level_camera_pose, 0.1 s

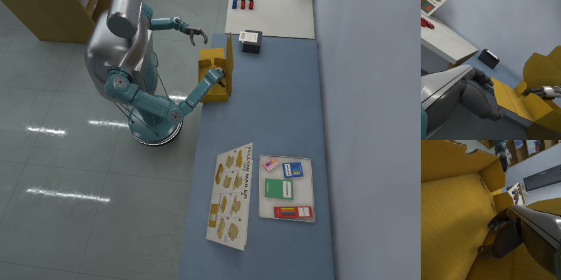R 45 1114 809, 41 91 2, -5 1 100, 50, tips 15 14 124, 21 79 125, 4 80 126. L -105 1115 1120, 28 18 -94, -96 0 -28, 62, tips 15 -8 125, 21 -85 126, 4 -86 125. Base. Camera 1920, -3 93 35, 100 3 0
R511778452541591502495501600050t500500500i500500500m500500500 L474779530528518406404500472062t500500500i500500500m500500500 B500500500

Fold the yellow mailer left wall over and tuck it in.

R509778450541591502496500600050 Lt500501500m500499500
